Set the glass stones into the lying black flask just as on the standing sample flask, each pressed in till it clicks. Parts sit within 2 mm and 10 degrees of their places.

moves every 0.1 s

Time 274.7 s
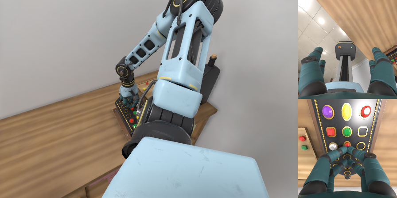C544 R475619366497600504413500451000t519494631i519506631m481506631r481494631e526511341 L404552261500600500522500597112t519566631i519434631m481434631r481566631e427512190 E423544

hold
R506497504501499500500t500504498i500492497m500494497r500506497
R513487511501498500500t500497500i500501499m500502499r500498499
R526484526501497500500t500489500i500510500m500511500r500489500
R539486540501496500500t500486500i500512499m500514500r500486500
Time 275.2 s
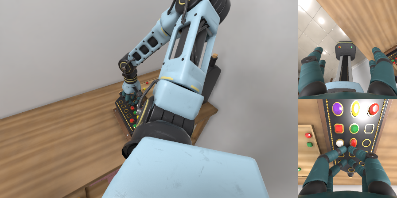C545 R479616370497600504414500449006t519488631i519510631m481511631r481489631e529510338 L405552261500600500522500597112t519566631i519434631m481434631r481566631e427512189 E423544

R547492548501495500500t500489500
R550498552501494500500m500507500e522517501
R551504554500494500500i500503500
R551508554500494500500
R552513553501494499500
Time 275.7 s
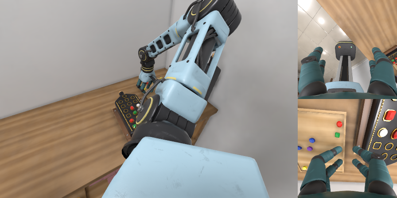C545 R498616391496600503418499442023t519480631i519520631m481520631r481480631e538516338 L404552260500600500522500597112t519566631i519434631m481434631r481566631e427512188 E423544

R552517552501494499500
R551520552501494499500
R550522551501494499500
R544520545502495499500
R537517537502496499500
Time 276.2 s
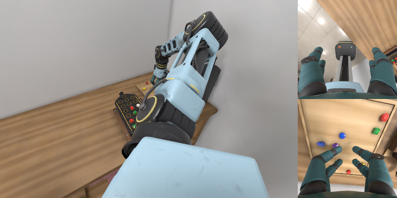C545 R517624410496600503423499436023t519480631i519520631m481520631r481480631e538529344 L404552260500600500522500597112t519566631i519434631m481434631r481566631e427511188 E423544

R524514525
R512511515
R504507507
hold
hold
